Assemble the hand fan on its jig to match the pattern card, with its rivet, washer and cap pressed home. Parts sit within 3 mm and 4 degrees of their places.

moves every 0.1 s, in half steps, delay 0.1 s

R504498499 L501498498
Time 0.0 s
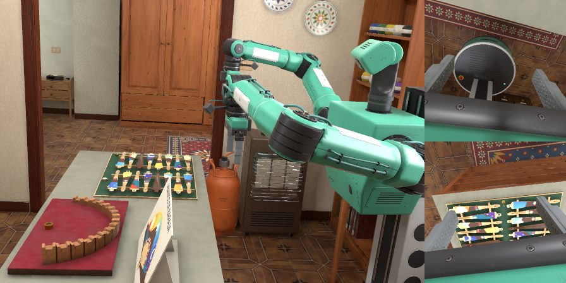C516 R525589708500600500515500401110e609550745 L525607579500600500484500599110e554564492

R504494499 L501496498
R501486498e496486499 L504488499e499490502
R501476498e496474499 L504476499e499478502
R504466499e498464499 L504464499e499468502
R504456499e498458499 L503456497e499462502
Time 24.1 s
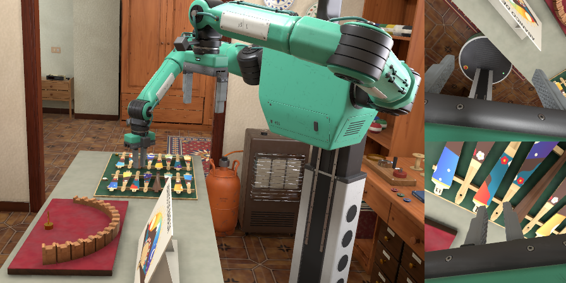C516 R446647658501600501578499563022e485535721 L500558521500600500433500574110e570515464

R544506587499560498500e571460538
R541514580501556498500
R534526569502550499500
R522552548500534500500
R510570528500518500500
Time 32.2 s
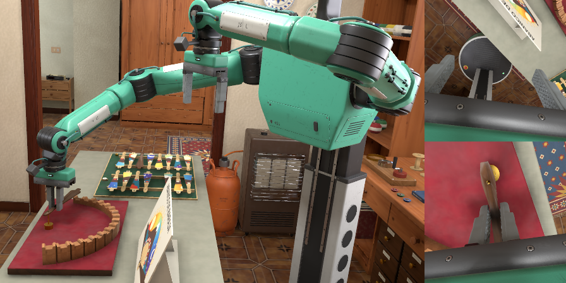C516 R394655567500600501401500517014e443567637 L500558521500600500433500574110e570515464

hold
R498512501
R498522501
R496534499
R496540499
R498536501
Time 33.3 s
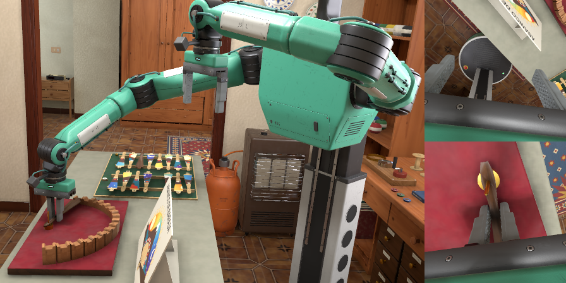C516 R394663567500600501402500518024e444572634 L500558521500600500433500574110e570515464

R496504499
R496500499
R498488499
R498472501
R496448501
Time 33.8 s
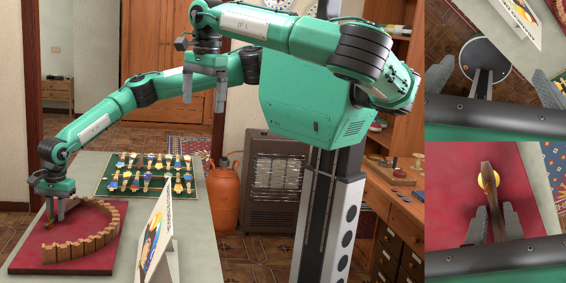C516 R394661567500600501402500518022e444570635 L500558521500600500433500574110e570515464

R497430503500502500500
R503442518499512498500
R512468536499526498500
R520490557501542498500
R525500574501554498500
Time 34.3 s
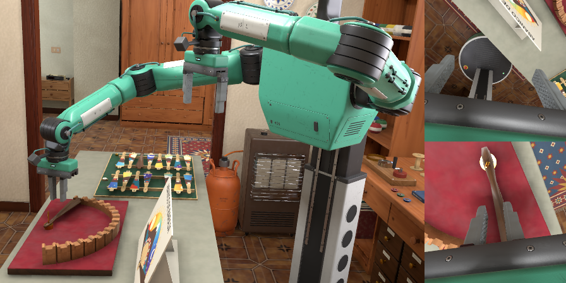C516 R396647573500600501405500532022e442562649 L500558521500600500433500574110e570515464

R530504583500560500500
R533504588500564500500
R533504588499566498500e518476584
R531504589501566498500
R531504587501566498500
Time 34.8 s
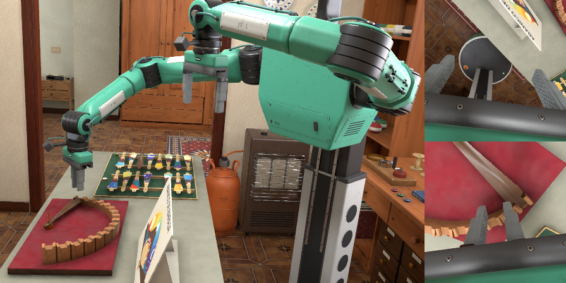C516 R405647596500600501440499580022e447557673 L500558521500600500433500574110e570515464

R531506587499564498500
R531504587500564500500
R531504587502564499500
R531504587501564498500
R531504587499566498500
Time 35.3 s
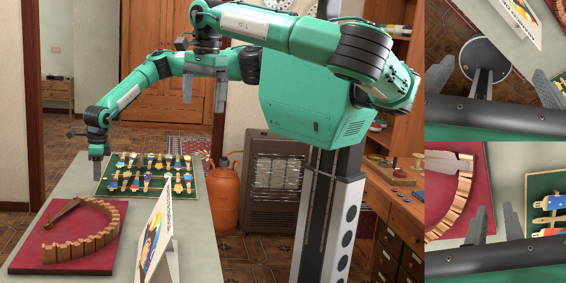C516 R415647621500600501498499600022e458552694 L500558521500600500433500574110e570515464

R531504587500564500500
R533504588502564499500
R533504586501564498500
R531506587499564498500
R530504589500564500500
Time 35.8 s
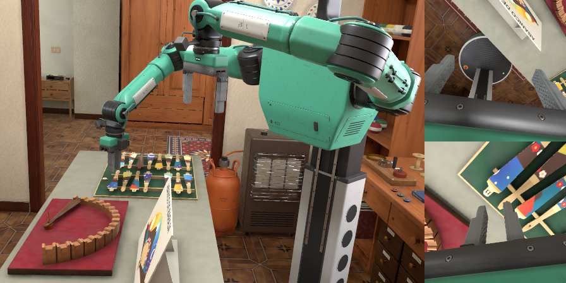C516 R425647645500600501557499582022e471544711 L500558521500600500433500574110e570515464

R531504587500564500500
R533504586499564498500
R531506587499564498500e558468542
R527510580502560499500
R524522568502550499500
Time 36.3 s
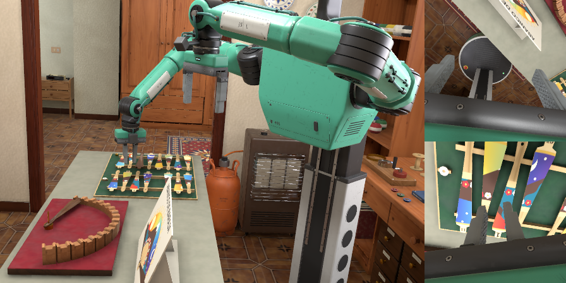C516 R434647669500600501594499533022e485535721 L500558521500600500433500574110e570515464

R517550551500536500500
R509570531500524500500
R502562514
R499544504
R499522502500500500500
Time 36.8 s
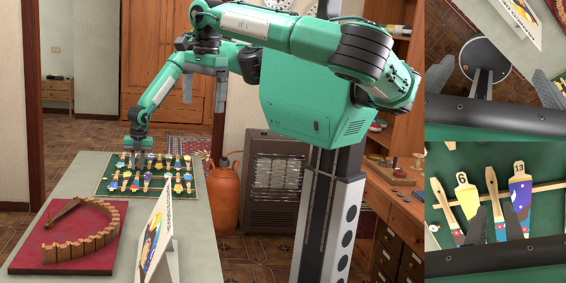C516 R438660679500600501600499509022e481537719 L500558521500600500433500574110e570515464

hold
hold
hold
R496504499
hold
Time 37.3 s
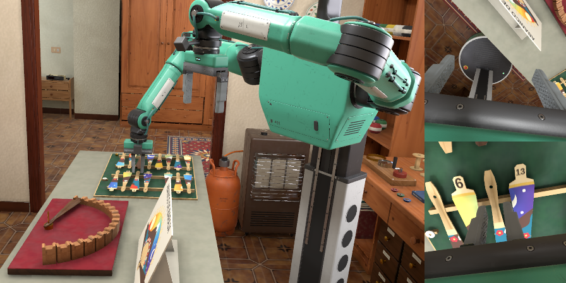C516 R438662679500600501600500509022e481537719 L500558521500600500433500574110e570515464

hold
R496502499
hold
hold
hold
R497512490
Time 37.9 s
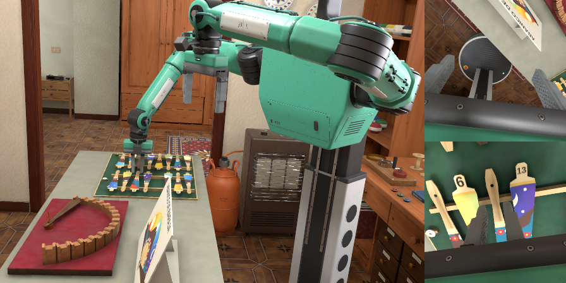C516 R438662679500600501600500509022e481537719 L500558521500600500433500574110e570515464

R499522482
R500528485
R498530494
R498520499
R498508501499500498477
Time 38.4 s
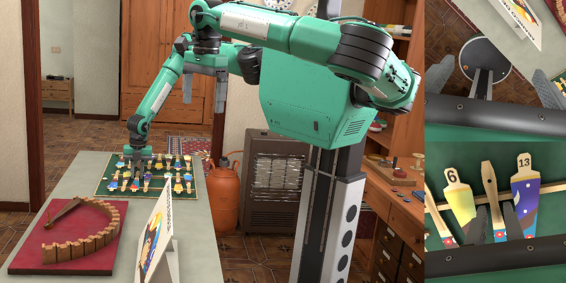C516 R438667676500600501600500509022e477540716 L500558521500600500433500574110e570515464

hold
hold
hold
hold
hold
hold
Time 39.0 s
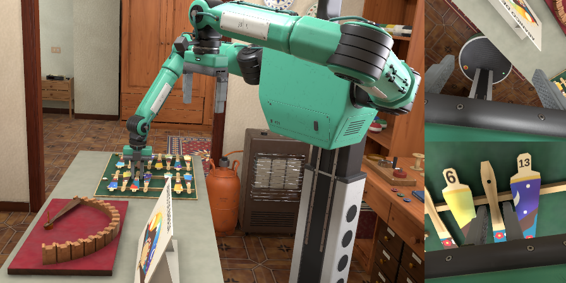C516 R438667676501600501600499509015e477540716 L500558521500600500433500574110e570515464

hold
R496502501
R496490501
R496474501
R498446499500498500500
R495426491500494500500e549472534
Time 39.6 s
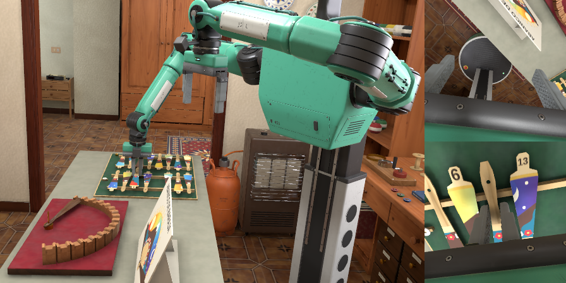C516 R438660676501600501600499510014e481537719 L500558521500600500433500574110e570515464

R489428474500482500500
R481446454500466500500
R473472433499452498500
R466494418499444498500
R465502412500440500500
